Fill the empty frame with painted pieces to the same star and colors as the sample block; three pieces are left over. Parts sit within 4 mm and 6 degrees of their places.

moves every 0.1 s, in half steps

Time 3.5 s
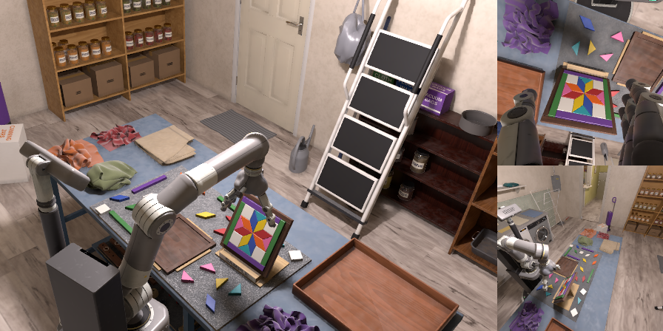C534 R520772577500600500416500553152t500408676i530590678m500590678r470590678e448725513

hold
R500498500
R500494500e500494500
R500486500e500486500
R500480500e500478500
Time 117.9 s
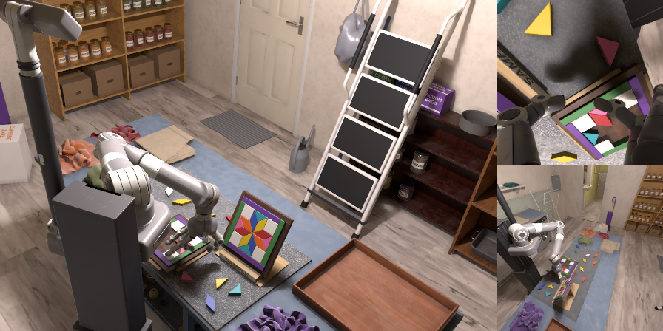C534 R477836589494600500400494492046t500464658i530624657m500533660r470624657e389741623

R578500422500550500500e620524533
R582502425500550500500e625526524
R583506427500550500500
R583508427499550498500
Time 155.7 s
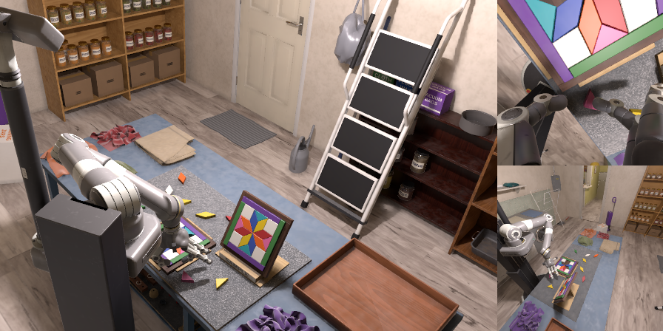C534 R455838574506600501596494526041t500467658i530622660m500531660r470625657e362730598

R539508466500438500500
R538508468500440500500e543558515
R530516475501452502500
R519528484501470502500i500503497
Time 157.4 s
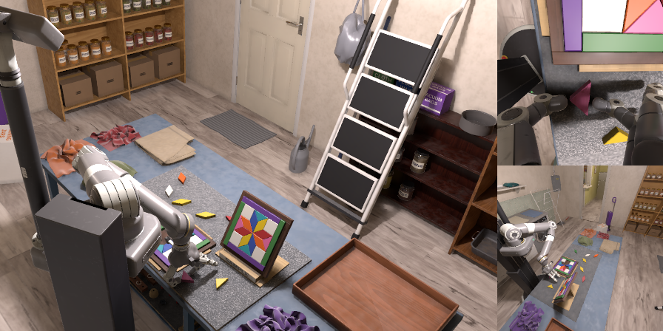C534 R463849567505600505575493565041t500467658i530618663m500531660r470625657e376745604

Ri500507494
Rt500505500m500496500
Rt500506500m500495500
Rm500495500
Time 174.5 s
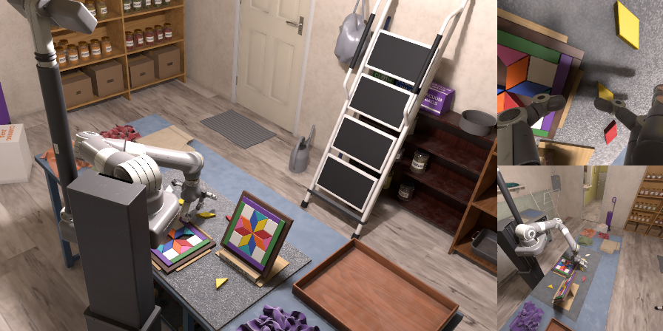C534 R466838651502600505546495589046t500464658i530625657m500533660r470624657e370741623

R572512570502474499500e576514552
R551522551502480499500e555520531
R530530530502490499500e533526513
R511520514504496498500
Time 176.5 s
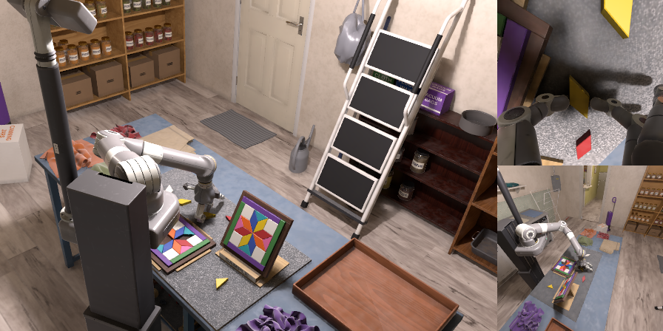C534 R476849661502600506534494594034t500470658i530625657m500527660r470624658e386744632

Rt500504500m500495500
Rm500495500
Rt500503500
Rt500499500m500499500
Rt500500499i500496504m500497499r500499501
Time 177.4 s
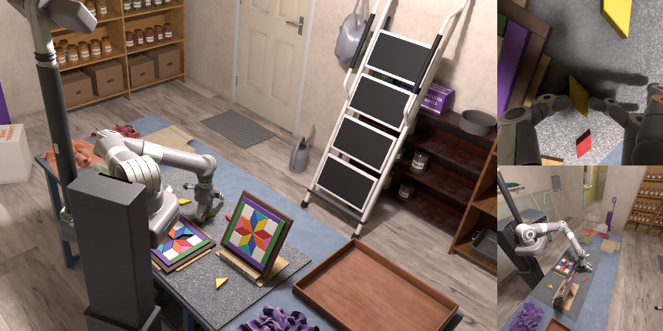C534 R476848661502600506534494594027t500472658i530617663m500523660r470619662e386744632

R500482500i500495504r500494505
R500464500
R498452496i500497502r500499500
R490460478498496501500i500499500r500502498e483474497
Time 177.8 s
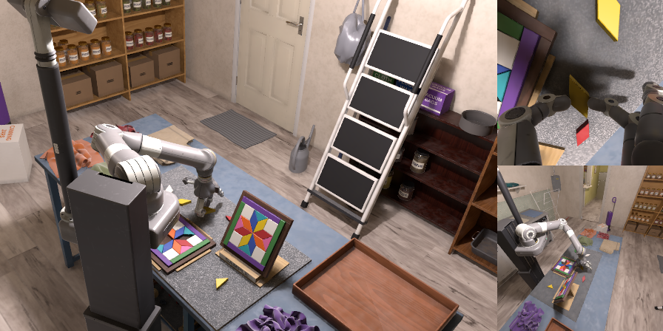C534 R476840660502600506534493594027t500472658i530612667m500523660r470613666e384738633

R481476456498490501500r500501499e472486487
R469486431500484500500i500499500r500497502e461486479
R456490410500478500500e453484472
R452496401498476501500e449484469
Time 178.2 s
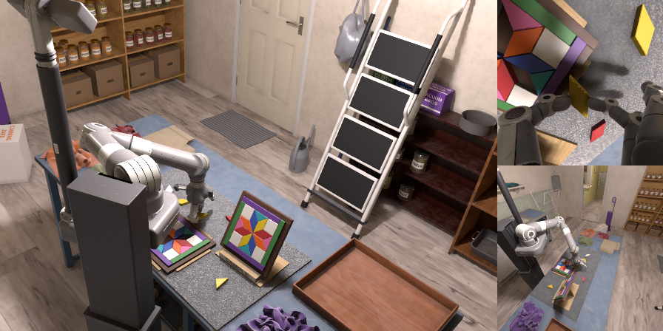C534 R467837643502600507520493598027t500472658i530611667m500522660r470612667e375735628

R453500403498478501500e456490468
R457508407498480501500e459502466
R461512415498480501500e465508468
R471518436498486501500
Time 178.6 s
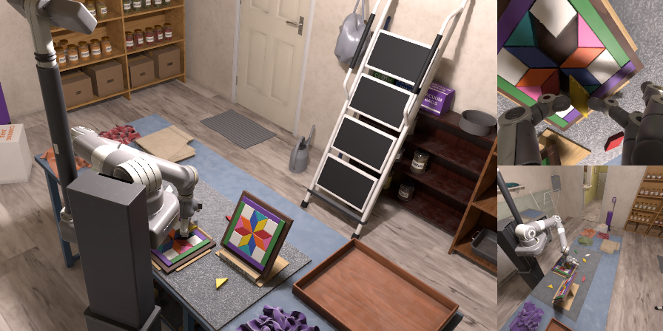C534 R458839624501600507505493600027t500472658i530610667m500522660r470611668e365735620

R483522461498492501500
R494514483
R498504496
hold
hold
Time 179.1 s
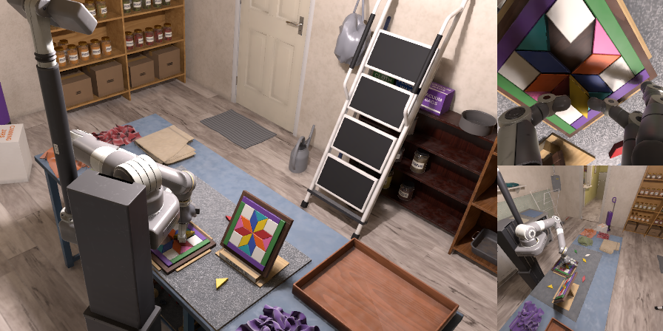C534 R456841620500600506502494600027t500472658i530610667m500522660r470611668e364737618

R503502501500498500500
R503506501i500501500m500497499
R503508501500498500500r500501499
R500508500i500502499
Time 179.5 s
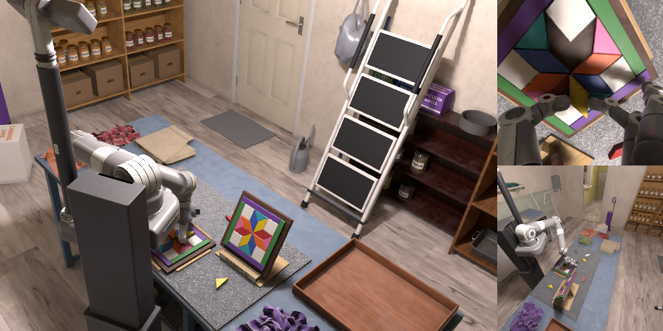C534 R457842621500600506501494600027t500472658i530612667m500523660r470611668e364738619

R500510500r500502498
R500510500t500501499i500502499r500502499
R502508499500502500500i500502499r500502499
R503506501i500501499r500502499
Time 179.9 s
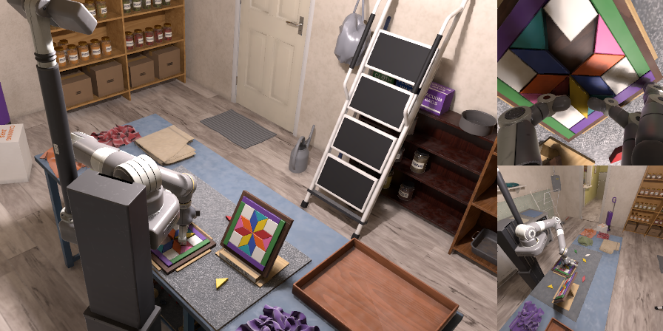C534 R457844621500600506501494600027t500472658i530614666m500522660r470614666e365739619

Ri500501499m500498499
R500502500t500502500
hold
R500500500
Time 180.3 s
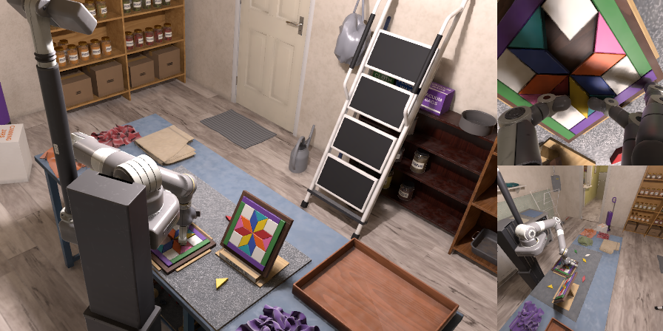C534 R457845621500600506502494600027t500472658i530615665m500523660r470614665e365740619

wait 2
Rt500501500m500499500
R500498500t500500499m500499500
R500496500t500498500m500502500
R500492500t500497500m500503500
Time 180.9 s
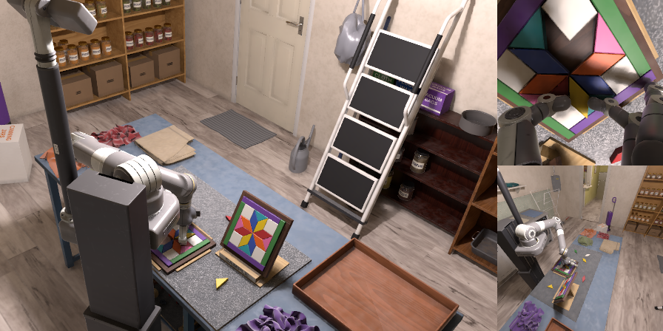C534 R457844621500600506502494600027t500472658i530615665m500523660r470614665e365739619

R500486500t500494500i500502499m500507500r500502499
R505482502t500493500i500506496m500509500r500506496
R521478512500504500500i500507494m500508500r500507494
R542478526500506500500i500506495r500506495e538494533
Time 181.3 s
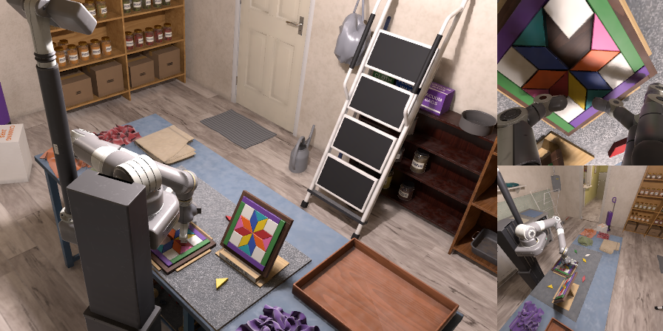C534 R459841622501600506503494600042t500466658i530619662m500531660r470619662e366737621

R567482547501508502500e562502550
R589486559500512500500i500505496r500505496
R597490562500512500500i500503497r500503497
R595496563500512500500
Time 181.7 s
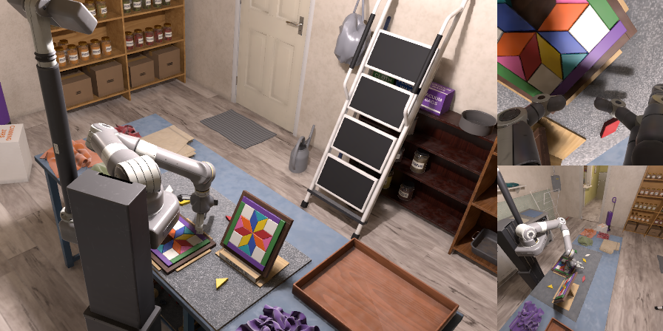C534 R477837634500600506511494599046t500464658i530623658m500534660r470623659e383737633

R596500565500512500500r500503497e588516540
R595504563501512497500e585524530
R591510560501512497500e583522524
R582514556502510499500e576518519
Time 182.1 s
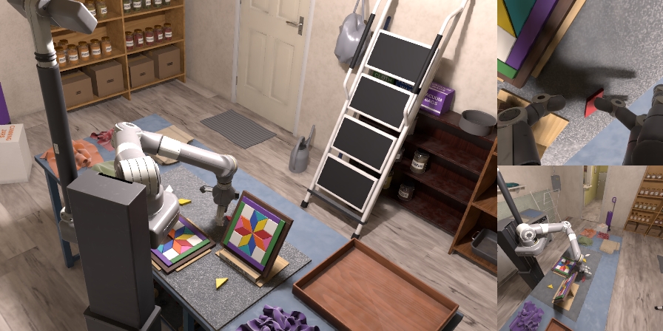C534 R498838648501600505520495598046t500464658i530624657m500534660r470622660e404740641

R559524540502506499500e555524509
R534532524504504498500
R513522509503502496500
hold
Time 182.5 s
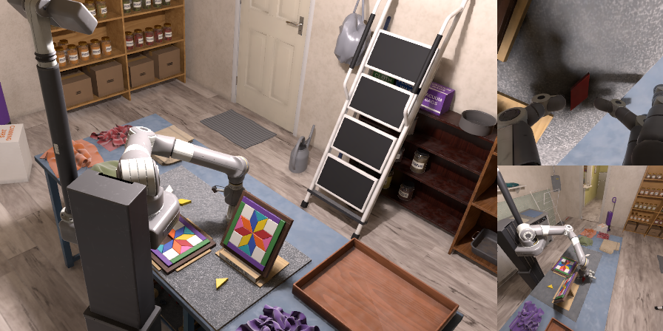C534 R508843653501600505524495597046t500464658i530624657m500534660r470622659e413745642

R498500501
hold
R500502500t500503500m500496500r500503497
R500510500t500500501i500499501m500498499r500502498
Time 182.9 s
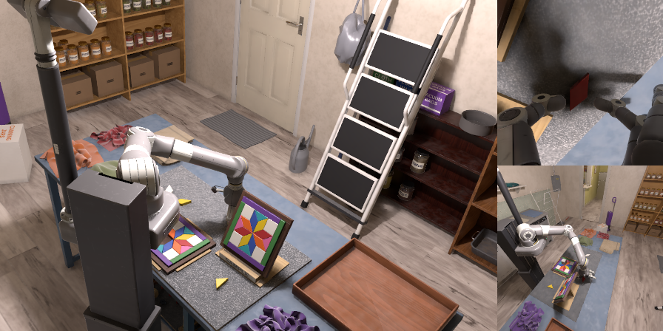C534 R508844654502600506524494597045t500465658i530624657m500533660r470622659e413745642

R500520500t500499500i500496504m500498499r500500499
R500522500t500503500i500500501m500499500r500503497
R500518500i500497502m500498500r500502498
R499512498r500502498
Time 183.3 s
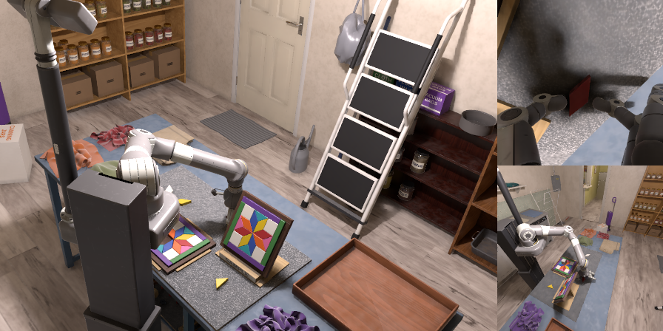C534 R508848654502600506524494597041t500467658i530622659m500531660r470619662e413747641

R500508500t500501500i500503497m500499500r500503497
Ri500508493r500503497
R500500500r500507494
Ri500505496
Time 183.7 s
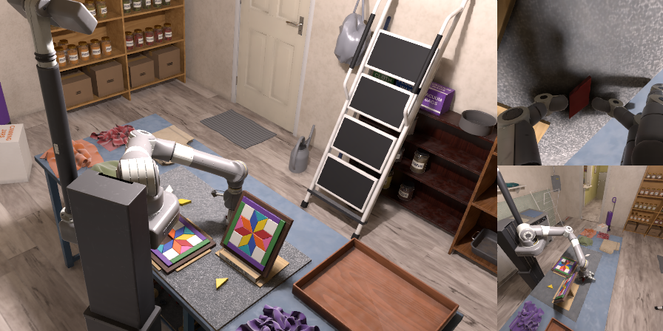C534 R508849654502600506524494597039t500468658i530624658m500530660r470618663e414748641

hold
Rt500504500m500496501
Rt500505500
Rt500505500m500495500
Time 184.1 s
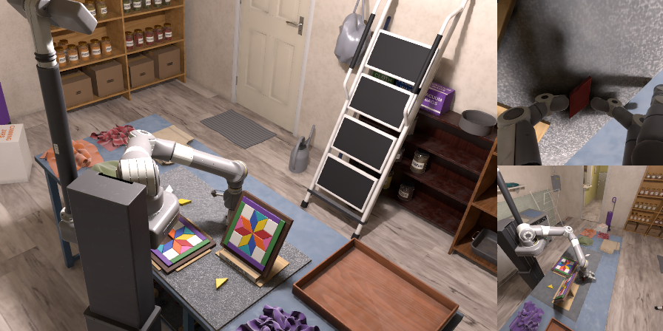C534 R508849654502600506524494597036t500469658i530625657m500528660r470624658e414748641

Rt500504500m500495500
Rt500503500m500495500
Rt500503500m500495500
Rt500499499i500499501m500498499
Rt500500498i500495504m500497498r500497502
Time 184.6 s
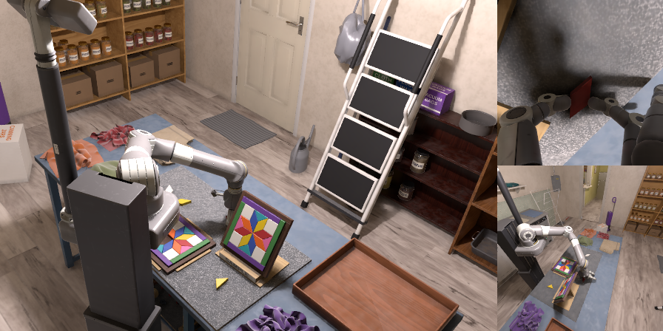C534 R508849654502600506524494597027t500473658i530624657m500523661r470624658e413748641

Ri500494505r500495504
R500500500t500502499i500493506m500496498r500495504
R500496500i500492506
R500488500m500497499r500501499
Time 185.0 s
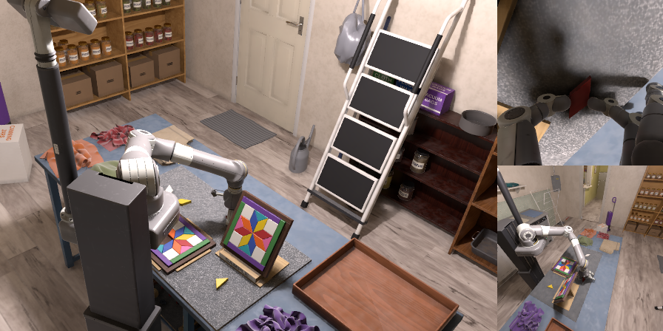C534 R508848654502600506524494597027t500472658i530615665m500522660r470614666e413747641

R500480500i500496502e496492502
R500464500i500497502e495486503
R495452498
R477460489500498500500
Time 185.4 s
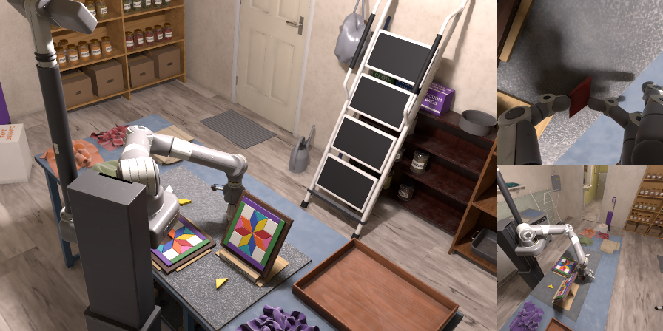C534 R507841654502600506524493597027t500472658i530612667m500523660r470613667e412743642

R453474476498496501500
R421482465498494501500e425482483
R396484455500490500500e401482470
R386488448500490500500e394480460
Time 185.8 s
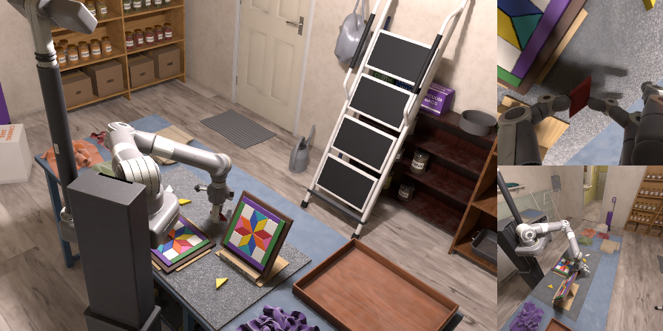C534 R488836645502600507517493598027t500472658i530611667m500523660r470613667e395739638

R387492446498490501500e397480452
R387498446499490503500e397484443
R387502446499490503500
R386506448496490502500
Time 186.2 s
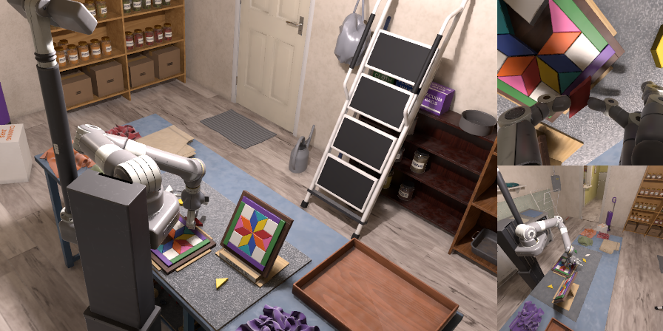C534 R462835633501600507510493599027t500472658i530611667m500523660r470613667e371735625

R386510448496490502500
R393514449499490503500e413490407
R404516453499492503500e425496405
R431522467498494501500e450498429
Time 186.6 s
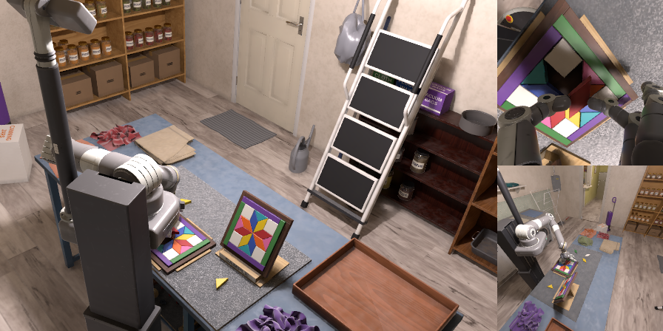C534 R439839623501600507503493600027t500472658i530611668m500523660r470613667e350733604

R458524482e475504457
R483516493e489504483
hold
R500500500
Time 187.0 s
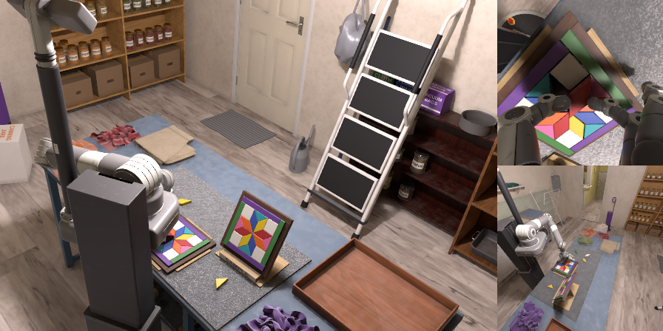C534 R436841621501600506503494600027t500472658i530611668m500523660r470613667e347733598

hold
R500500500
R500502500
R500504500t500501500i500501499r500505496
R500506500
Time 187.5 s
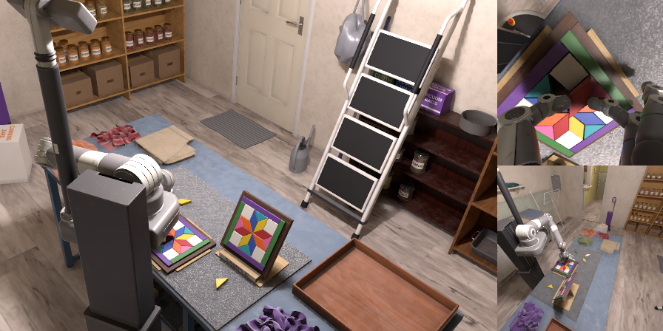C534 R436842621500600506502494600027t500472658i530611667m500522660r470613667e347733598

R500508500i500502499
R500510500i500502499r500505496
R500510500i500502499
R499510498i500501499
